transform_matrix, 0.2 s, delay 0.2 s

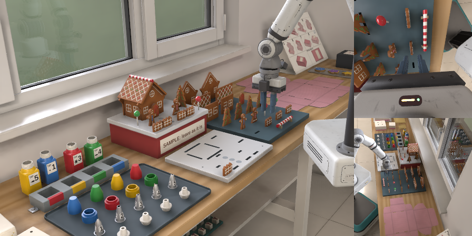R 293 296 89, -1 0 -100, -70 -71 1, 24. Base. Camera -1150 702 639, 93 -5 -36, -7 -100 -4
matrix: 0.714 -0.700 -0.010 0.293 -0.700 -0.714 0.001 0.296 -0.008 0.006 -1.000 0.089; gripper: 0.024
base: 0.000 0.000 0.000

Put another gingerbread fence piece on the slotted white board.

matrix: 0.715 -0.699 -0.003 0.308 -0.699 -0.715 -0.002 0.287 -0.001 0.004 -1.000 0.071
